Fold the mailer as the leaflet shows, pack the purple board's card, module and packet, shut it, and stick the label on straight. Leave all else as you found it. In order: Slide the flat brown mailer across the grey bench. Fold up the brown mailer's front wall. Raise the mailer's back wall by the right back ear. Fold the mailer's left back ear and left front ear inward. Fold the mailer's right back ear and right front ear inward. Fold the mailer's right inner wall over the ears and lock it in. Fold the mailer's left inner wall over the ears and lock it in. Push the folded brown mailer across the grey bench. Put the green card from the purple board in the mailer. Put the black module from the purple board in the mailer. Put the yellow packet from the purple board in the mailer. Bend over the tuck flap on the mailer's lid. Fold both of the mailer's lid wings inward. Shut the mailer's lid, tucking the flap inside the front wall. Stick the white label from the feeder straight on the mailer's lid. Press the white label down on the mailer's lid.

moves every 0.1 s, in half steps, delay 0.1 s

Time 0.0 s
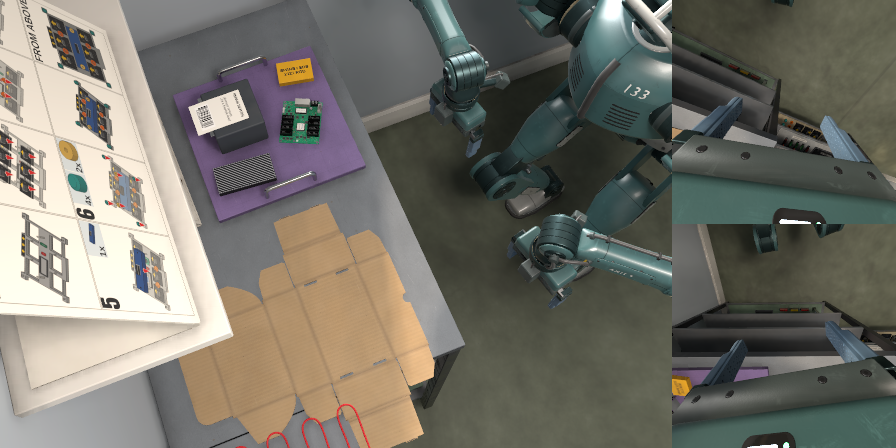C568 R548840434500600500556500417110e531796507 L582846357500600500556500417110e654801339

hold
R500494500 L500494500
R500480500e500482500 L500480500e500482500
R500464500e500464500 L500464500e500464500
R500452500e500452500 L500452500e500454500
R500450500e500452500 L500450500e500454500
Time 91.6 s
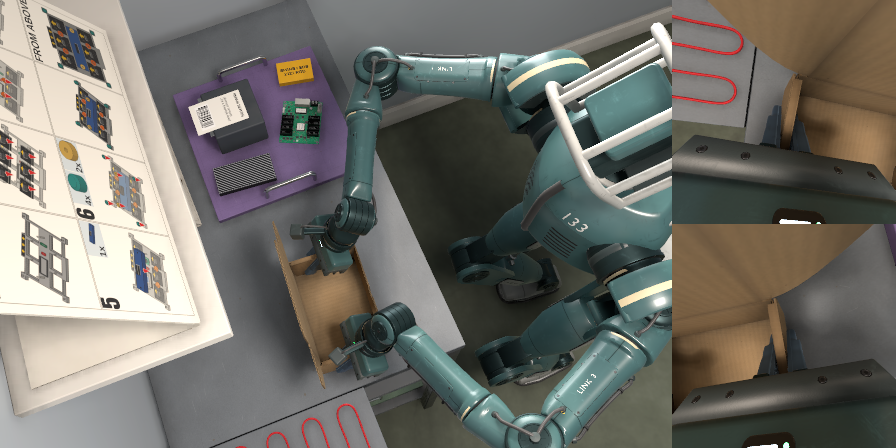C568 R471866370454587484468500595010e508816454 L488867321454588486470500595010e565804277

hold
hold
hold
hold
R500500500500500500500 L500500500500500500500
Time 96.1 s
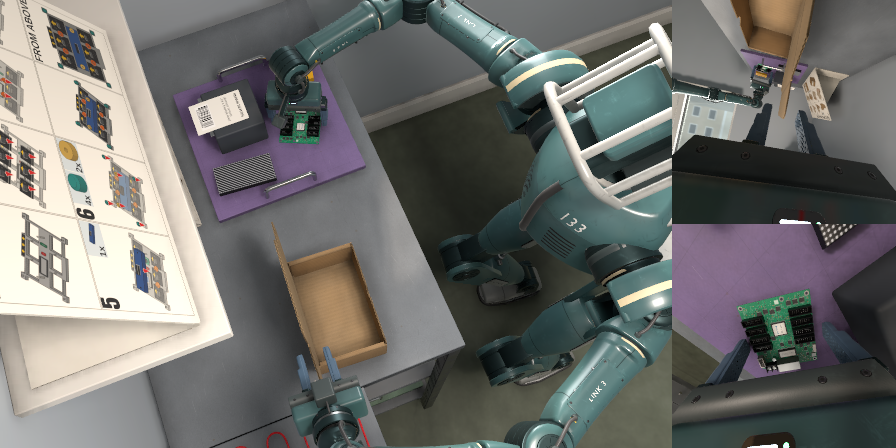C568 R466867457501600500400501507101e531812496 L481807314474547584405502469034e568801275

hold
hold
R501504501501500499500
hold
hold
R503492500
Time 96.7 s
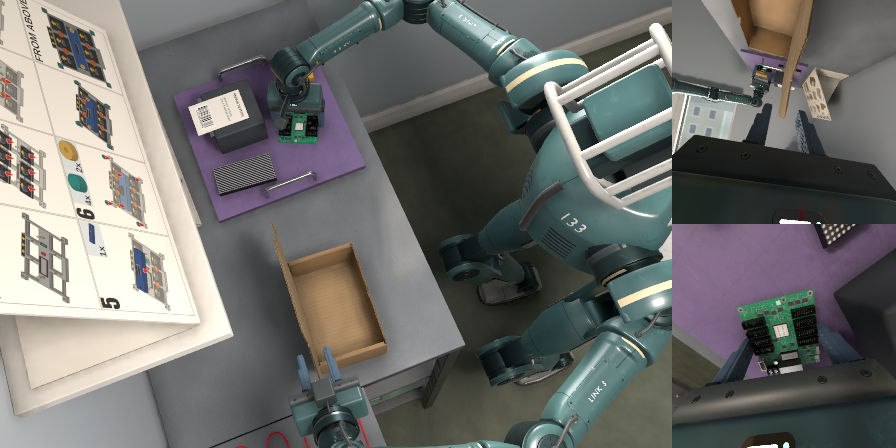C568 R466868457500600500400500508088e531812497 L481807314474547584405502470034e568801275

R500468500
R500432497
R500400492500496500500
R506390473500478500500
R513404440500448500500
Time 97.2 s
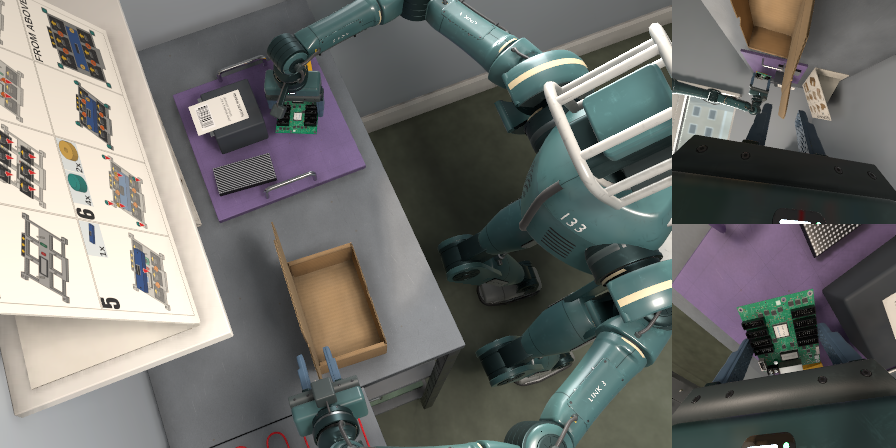C568 R467849455500600500400500501088e530807495 L481807314474547584405502470034e568801275

R520430409500424500500 L500500500
R527456390500410497500e465476456
R529476383500402497500e460484447
R528488378500400500500e461488441
R529496374500402500500
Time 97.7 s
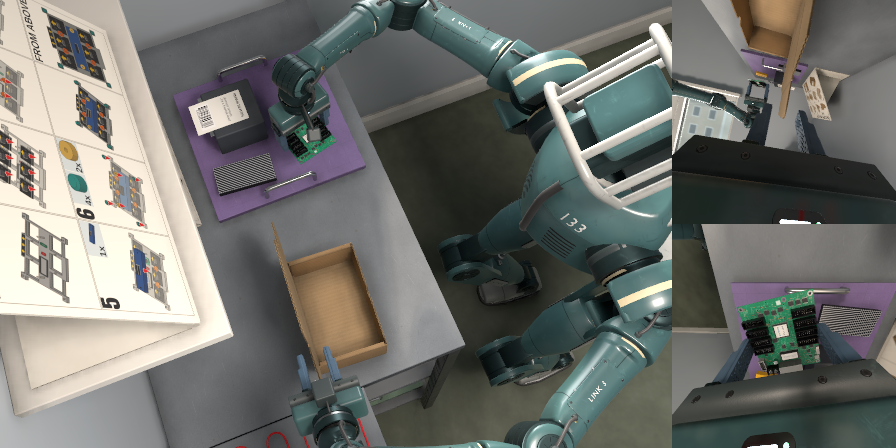C568 R474838427500600501430501429088e520803483 L481807314474547584405502470034e568801275

R529504371499402499500
R531508370499408499500
R528512370499418499500
R527512368500434500500
R521512368499454501500
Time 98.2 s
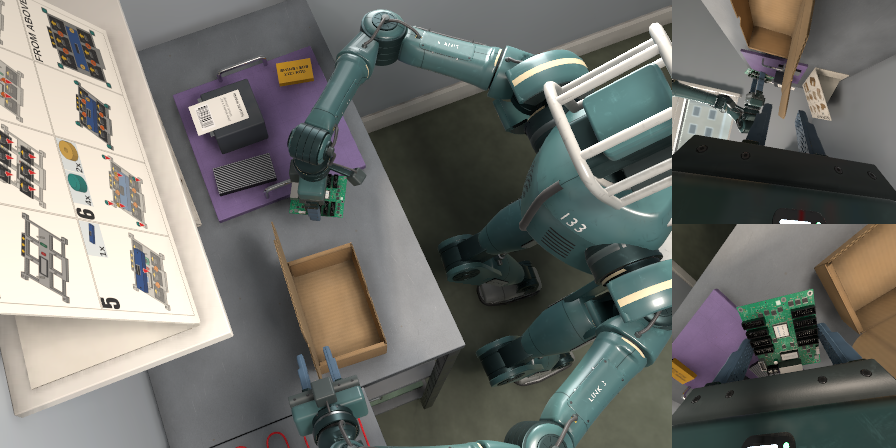C568 R481840393500600501500501400088e510802460 L481807314474547584405502469034e568801275

R519512369499468501500
R518514371499474501500
R516514375500478500500
R514512387500482500500
R512508406499484501500
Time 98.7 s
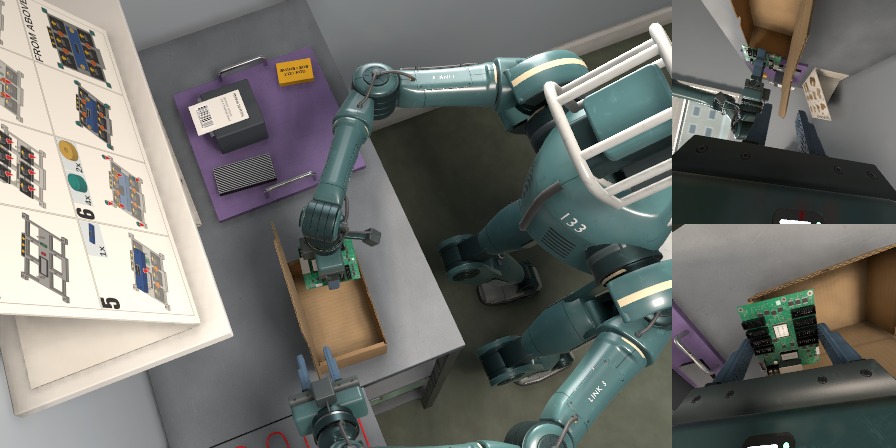C568 R486844360500600501524501403088e509802430 L481807314474547584405502469034e568801275

R509506427499488501500
R505504449499492501500
R503502476
R500500494
hold
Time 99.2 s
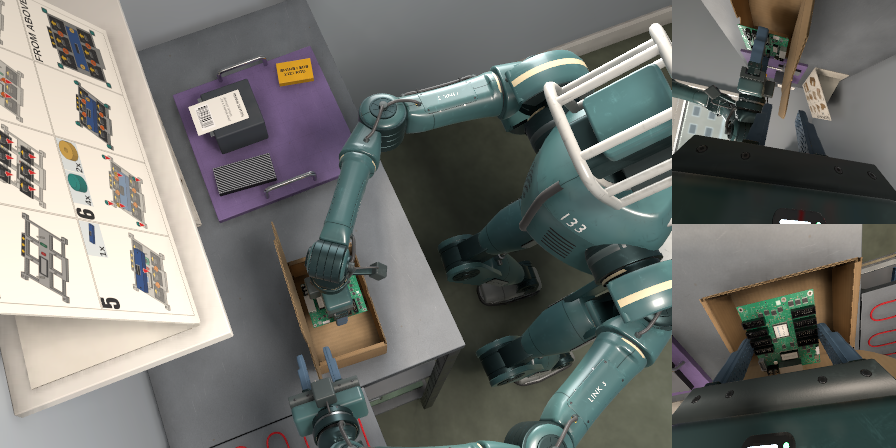C568 R488845348499600501530501405088e511802419 L481807314474547584405502470034e568801275

hold
hold
R496536498
R492572497
R493592495
R497586497
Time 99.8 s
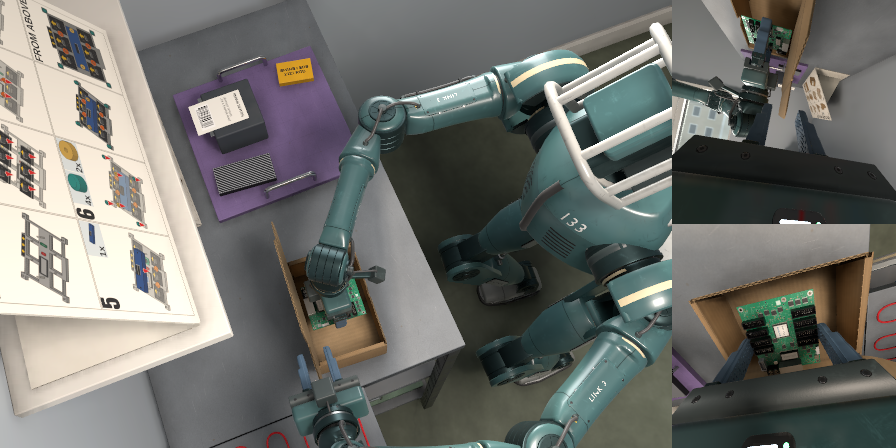C568 R487854348500600501530501405088e511808419 L481807314474547584405502469034e568801275

R500572500
R501554501
R500534500
R500520500500500500510
R500506500500500500508
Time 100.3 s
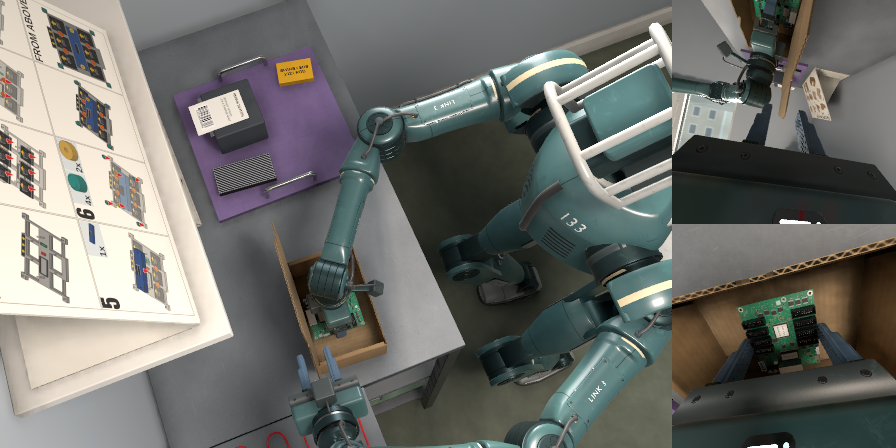C568 R487869348499600501530501405088e511815419 L481807314474547584405502469034e568801275

hold
hold
R500492500
R500458500
R501418501
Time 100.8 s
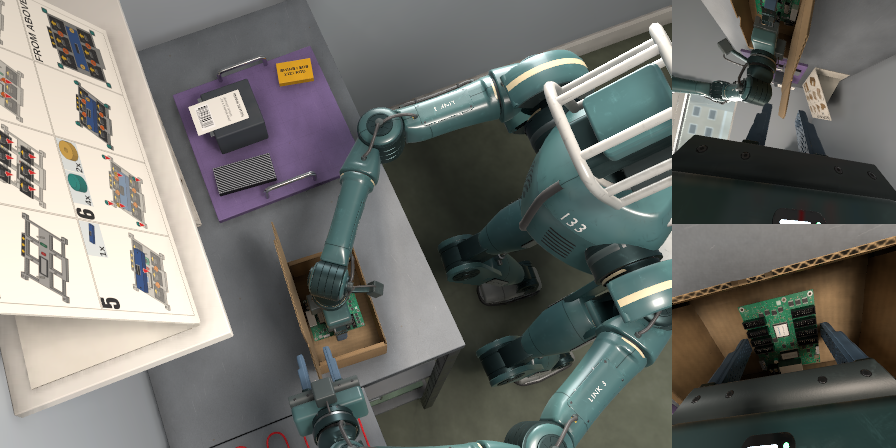C568 R487869348500600501530501405096e511813419 L481807314474547584405502469034e568801275

R500388508
R500380524500500500488
R494404562499500501500
R488438603498500504500
R482472629498500504500
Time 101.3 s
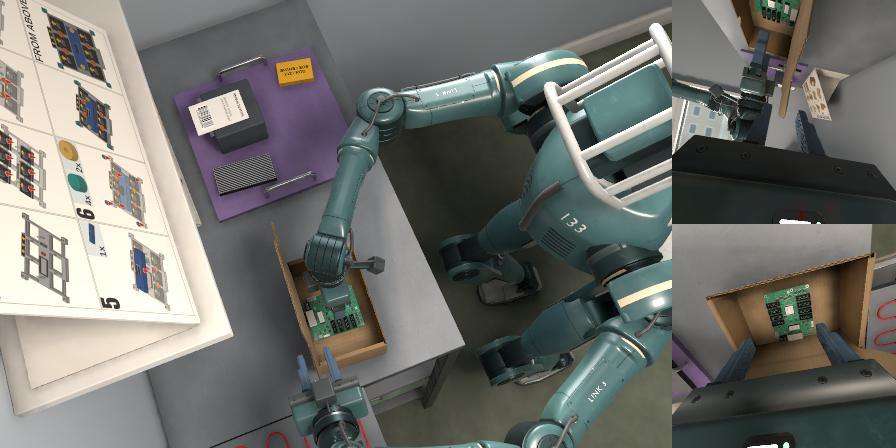C568 R486843357498600500530500405084e509801431 L482807314474547584405502470034e568801275

R482488635498500504500
R479498638500502506500
R472498636500502506500
R448496625498500507500
R422494608498500510500
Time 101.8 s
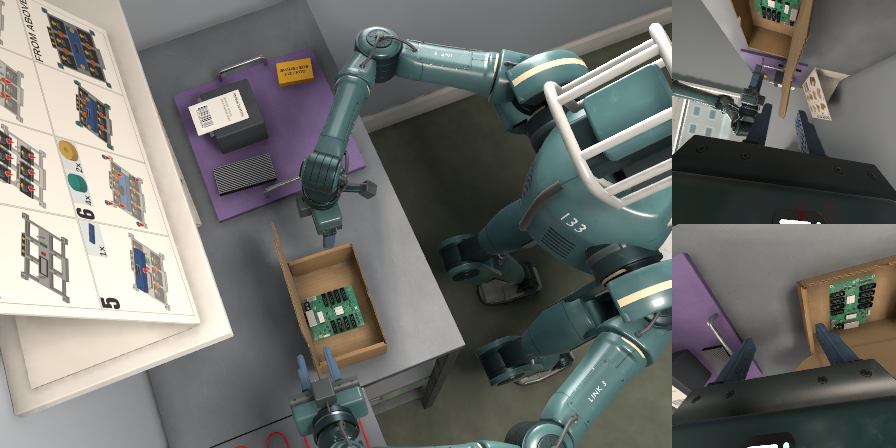C568 R480839392492600498529500404084e511802463 L481807314474547584405502470034e568801275

R400494590497502511500
R387496578496502514500
R384510572498502515500
R389526568496502517500
R404546557496500514500
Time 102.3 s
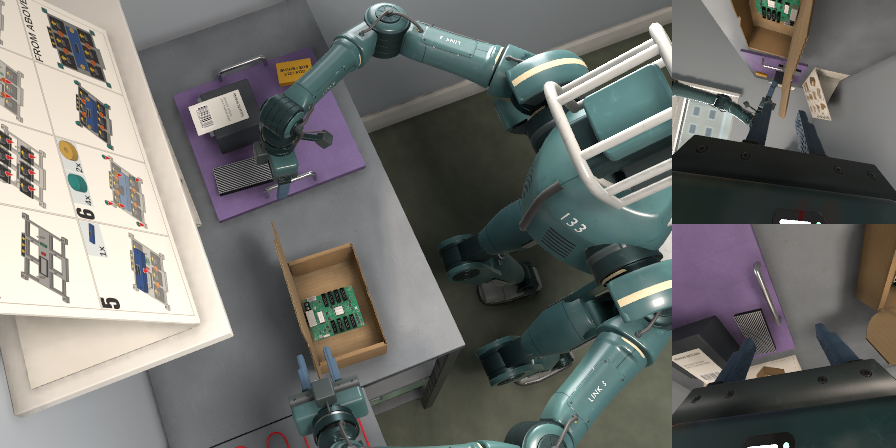C568 R453840414481598495528500404084e514804470 L481807314474547584405502469034e568801275

R421556547498500510500
R439554534
R455542525
R475524511500500503500
R491510502
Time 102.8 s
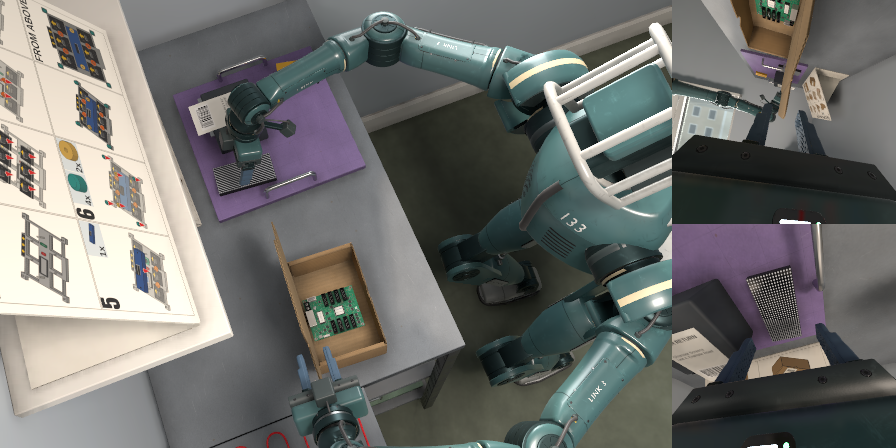C568 R436851424476597493528500404084e512809468 L481807314474547584405502469034e568801275

hold
hold
R500500500
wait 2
R501498499
hold
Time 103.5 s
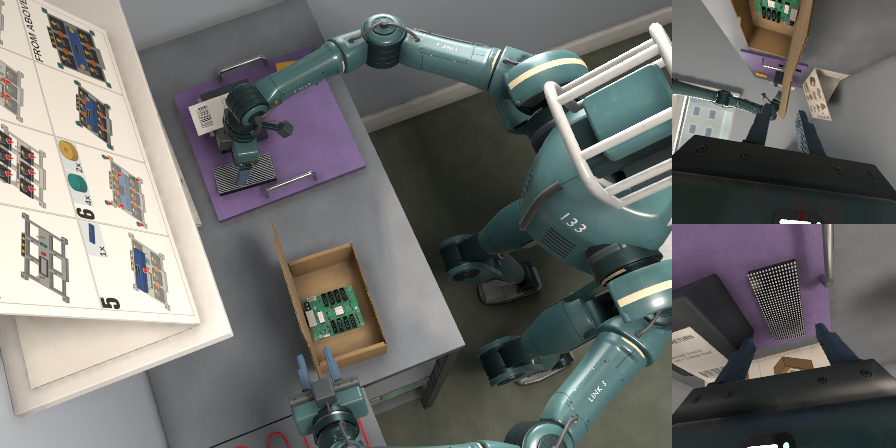C568 R435852424475597493528500404084e513809468 L481807314474547584405502469034e568801275

hold
hold
R509534498500500500493
R517566498
R514574501
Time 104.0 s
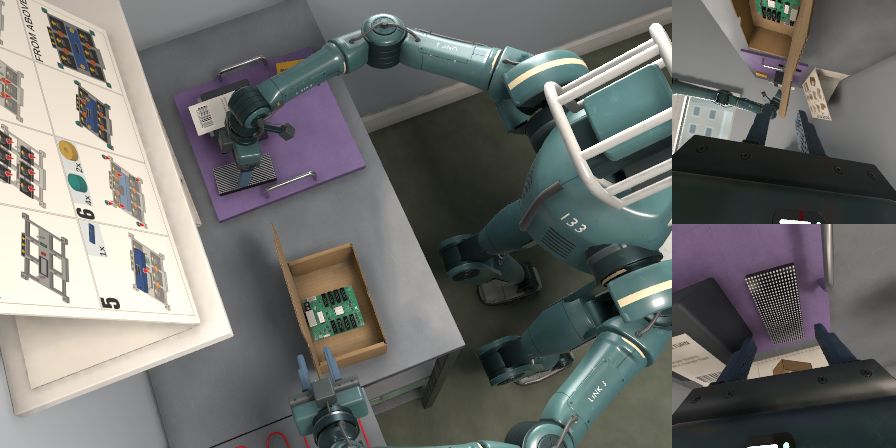C568 R437858424475597493528500404077e513812470 L481807314474547584405502470034e568801275

R506558500
R501540499
R500524500500500500481
R500510500
hold
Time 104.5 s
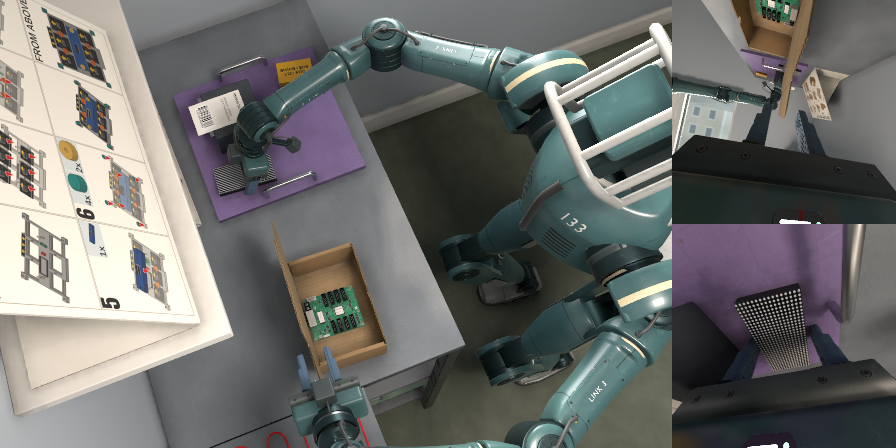C568 R438867423475596492528500404064e514815470 L482807314474547584405502469034e568801275

hold
R498502504
R498480504
R498450504
R503410497500504500500
R513390491500514500500
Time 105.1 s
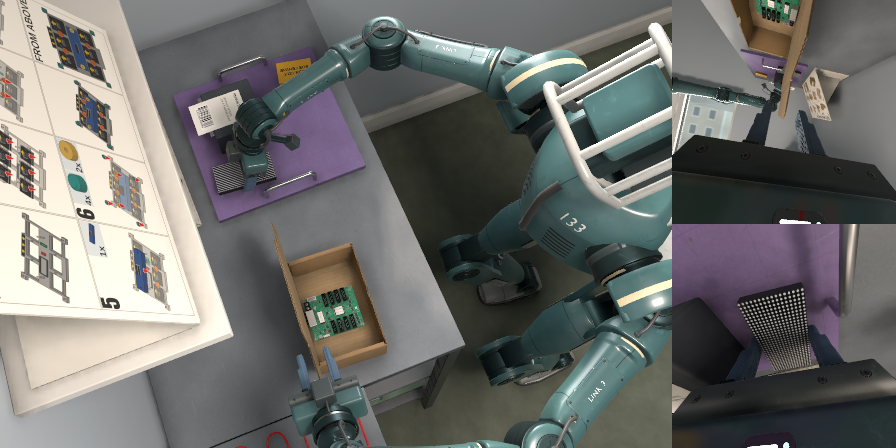C568 R438860424475597493527500404064e514811471 L481807314474547584405502470034e568801275

R541396471500538500500
R570416453500564500500
R592444441500584500500e498468489
R601468436500592500500e493474474
R608490432500596500500
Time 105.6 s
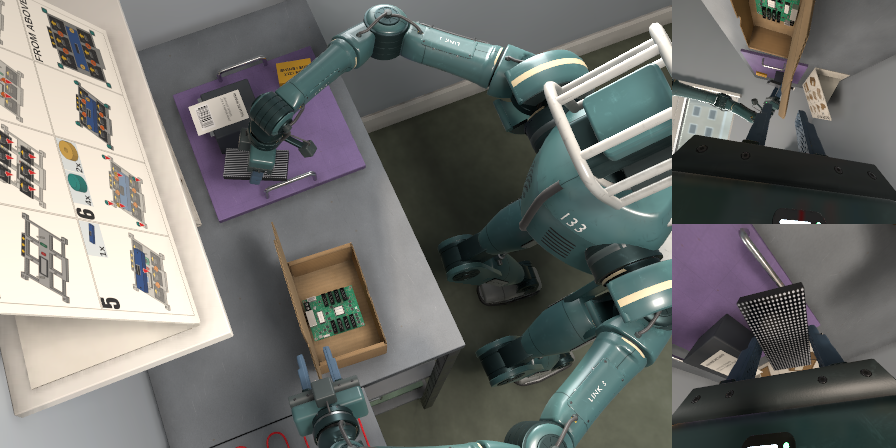C568 R453839414474596506478500403064e513802468 L481807314474547584405502470034e568801275

R611502426499596499500e486486448
R606508418499588499500e486464434
R595512406500578497500e491444419
R574514391501558499500e497438398
R550514379500540500500e499464385
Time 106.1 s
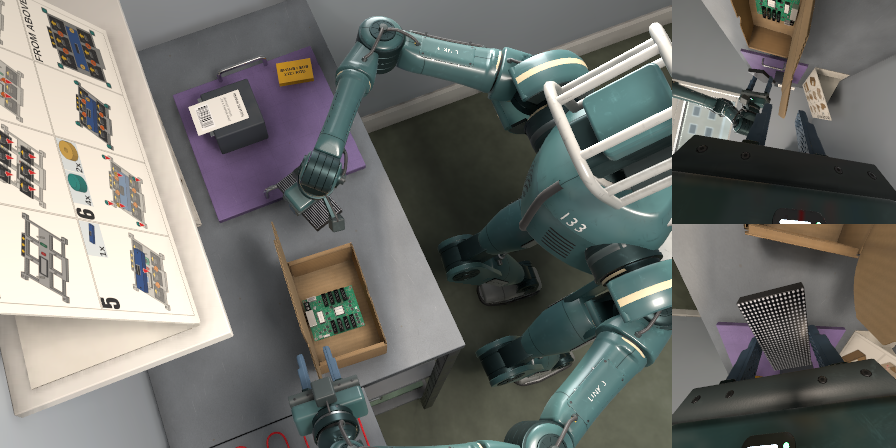C568 R480840392486596522416501446064e510792449 L481807314474547584405502470034e568801275

R533512373499526501500e502492377
R528514373497520500500e509508373
R525512381499516501500
R521510395499514501500
R516508416499510501500
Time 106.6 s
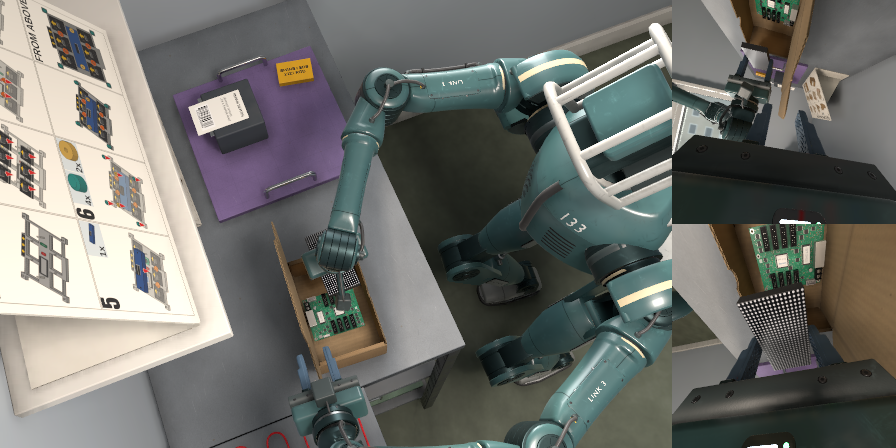C568 R488843360491596525406501465064e514792417 L481807314474547584405502469034e568801275

R510506437499508501500
R505504463
R501502486500502500500
R499500499
hold
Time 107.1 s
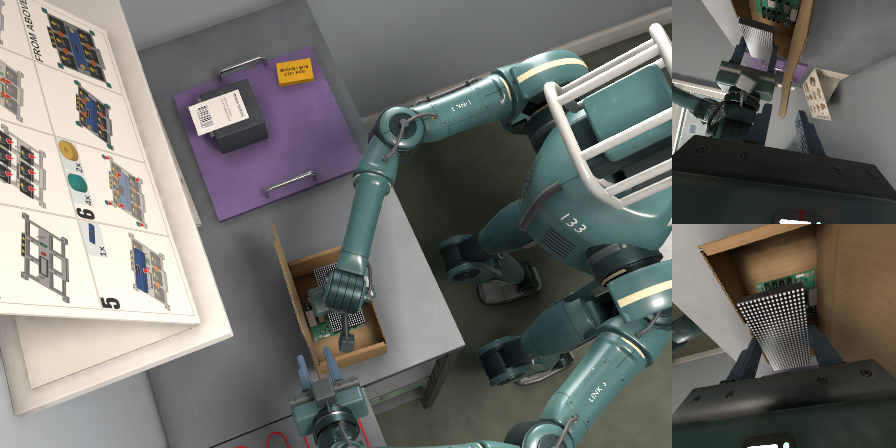C568 R491844349492596525405500470064e517794407 L481807314474547584405502470034e568801275

R500502500
R494526497
R490556492
R493574493
R499572496
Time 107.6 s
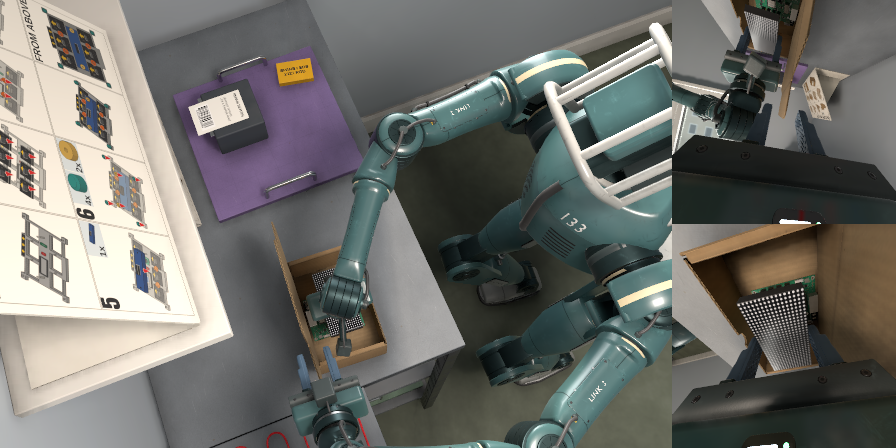C568 R489854348493596525405501470064e517799406 L481807314474547584405502469034e568801275

R500562500
R500548500
R500532500
R500518500500500500510
R500508500500500500508
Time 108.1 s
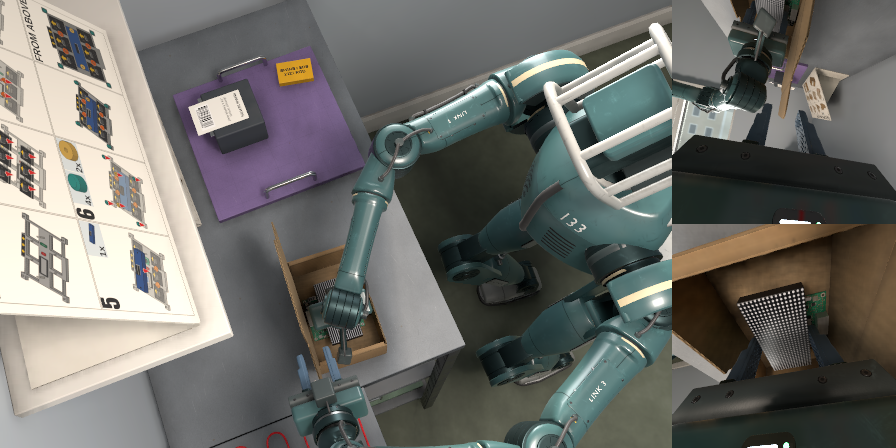C568 R489865348493596525405500470067e517805405 L481807314474547584405502469034e568801275

hold
hold
R500494500
R503460500
R503420503500500500528
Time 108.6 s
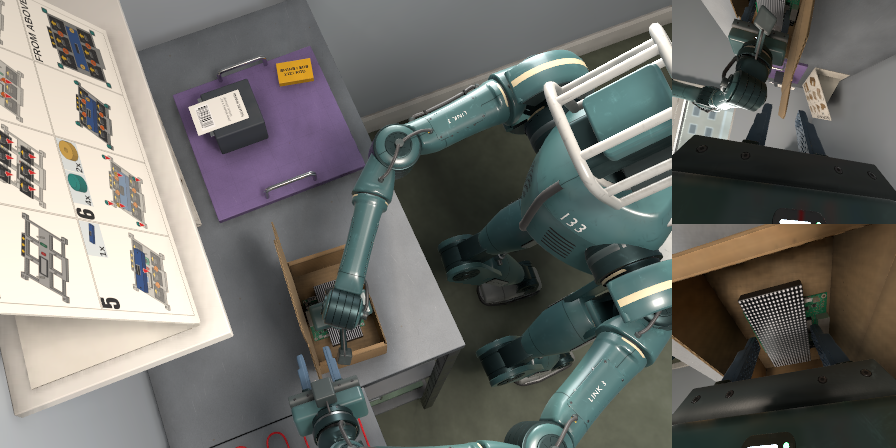C568 R489862347493597525405501470072e517803405 L481807314474547584405502469034e568801275

R497392524
R493388552499500499500
R484420590497502500500
R478462622496502498500
R473490640497502497500
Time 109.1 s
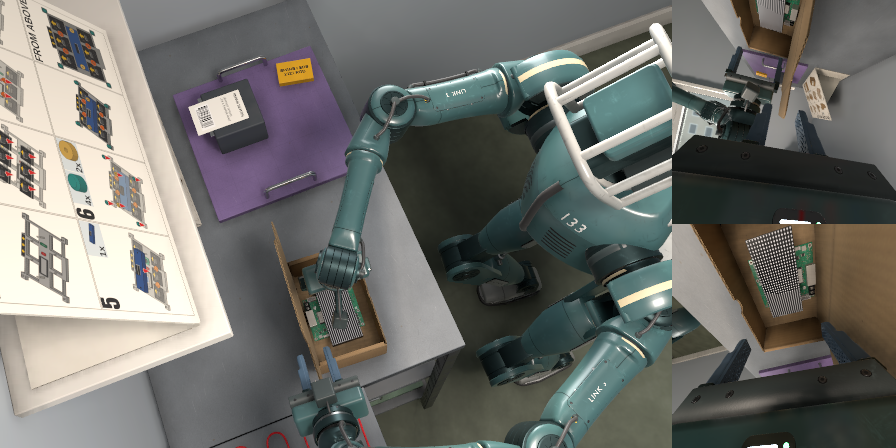C568 R487840365492597523404500471100e512791425 L481807314474547584405502470034e568801275

R473496643497502497500
R473498643497504497500
R473498643496504498500
R473496643494506497500
R476494640492506497500
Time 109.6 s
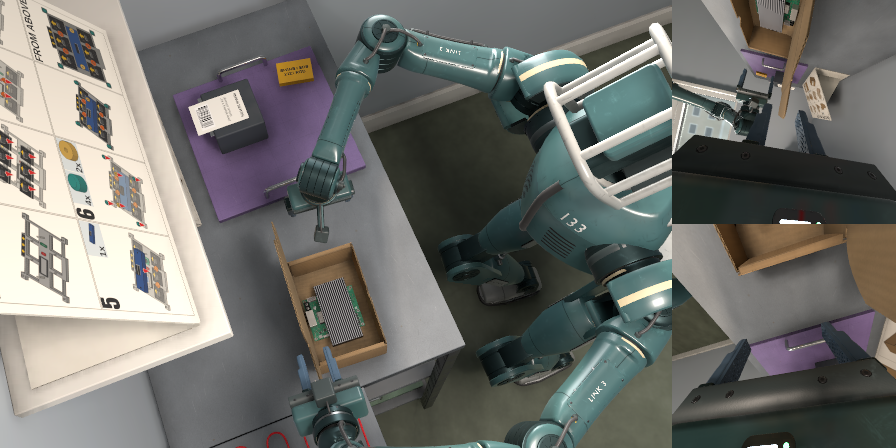C568 R479839402495598519404500474100e512792461 L481807314474547584405502470034e568801275

R476494640492506497500e542506615
R474494642492506497500
R474494642492506497500
R476496640489508497500
R474502642490508498500
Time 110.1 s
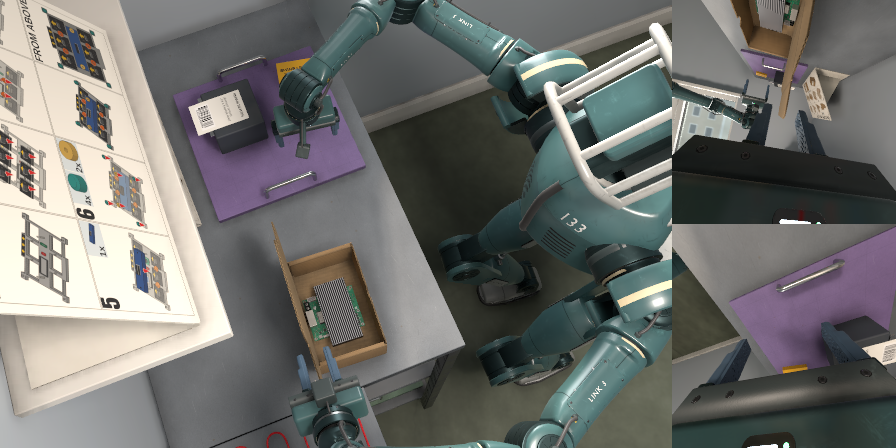C568 R473838439498600510402500479100e525796488 L481807314474547584405502470034e568801275

R474508642492506497500
R476518640492506497500
R476526635493506498500
R480542618494506500500
R482554597
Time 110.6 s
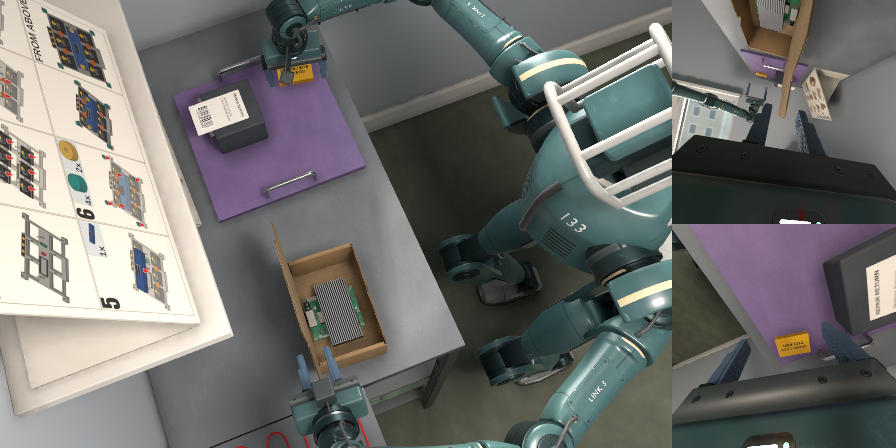C568 R467842472500600502401501484100e534801499 L481807314474547584405502469034e568801275

R486556574497502500500
R490546555
R494526529
R498510510
hold
